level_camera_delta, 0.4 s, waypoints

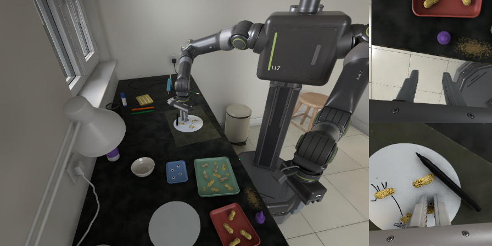R -32 618 928, 0 100 0, -74 0 67, 11. L 282 529 328, -6 100 -4, -25 2 97, 39. Camera 632, -3 57 82, 100 5 0

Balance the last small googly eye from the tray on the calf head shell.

R500500500500500500493 L500500500
